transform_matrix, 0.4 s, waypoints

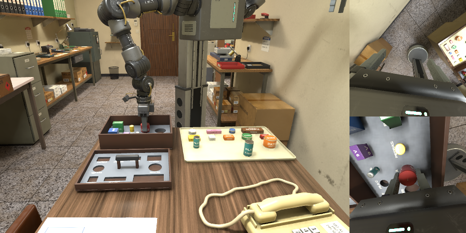R 194 -559 49, 0 0 -100, -83 56 0, 41. L 538 377 567, 0 0 -100, 0 -100 0, 110. Base. Camera 1045 -1031 489, -74 56 -37, 60 80 0
right matrix: -0.563 -0.826 -0.002 0.194 -0.826 0.563 -0.001 -0.559 0.002 0.001 -1.000 0.049; gripper: 0.041
left matrix: 1.000 0.000 0.000 0.538 0.000 -1.000 0.000 0.377 0.000 0.000 -1.000 0.567; gripper: 0.110
base: 0.000 0.000 0.000

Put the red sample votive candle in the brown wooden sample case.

right matrix: -0.564 -0.826 0.001 0.194 -0.826 0.564 -0.002 -0.559 0.001 -0.002 -1.000 0.046; gripper: 0.052
left matrix: 1.000 0.001 -0.001 0.538 0.001 -1.000 0.000 0.377 -0.001 0.000 -1.000 0.567
